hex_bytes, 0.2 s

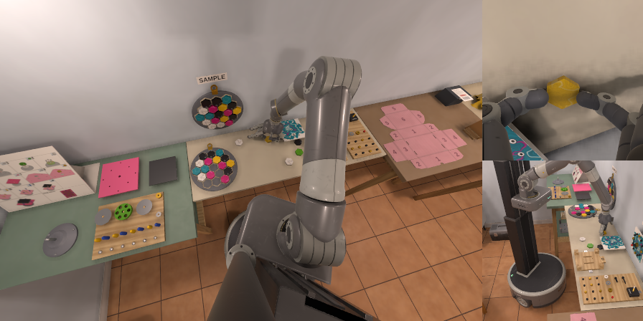R 177 865 571, -3 100 1, -96 -3 29, 35, tips 0 -30 159, 30 121 160, 0 28 161, -30 125 157. Base. Head 19 64. Camera 878, 0 90 43, 100 0 0

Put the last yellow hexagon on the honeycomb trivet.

7FF8027F8800800800DD58008008008007CC8338007DE7F98007BE82F800800800800800
